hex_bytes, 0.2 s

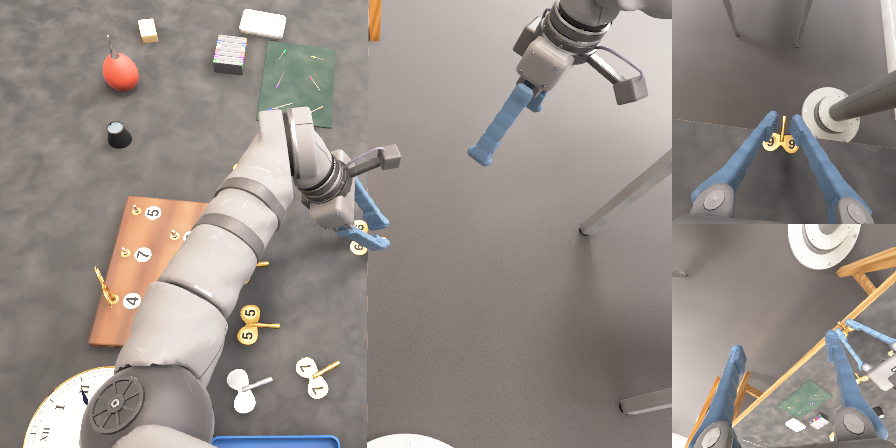R 307 512 447, 0 100 0, -67 0 -74, 124. L 151 678 355, 59 81 -2, -4 0 -100, 20. Camera 702, 11 87 47, 99 -13 0

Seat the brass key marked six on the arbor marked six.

80080080080080080000080A7FC8087F79347F8D6B
